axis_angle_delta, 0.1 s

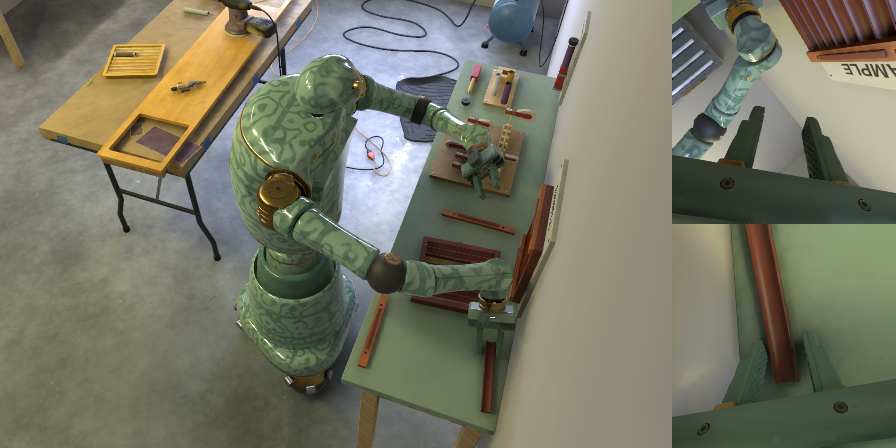R 664 -282 20, 19 -44 -88, -98 -12 -15, 36. L 560 37 256, 32 -94 6, 61 25 75, 38. Camera 534 -1089 1361, -21 61 -76, 94 33 0

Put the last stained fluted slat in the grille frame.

right position: 0.1 0.0 0.0; gripper: 1.3
left position: 0.0 0.0 0.0; rotation: -0.82 0.57 0.08 0.1
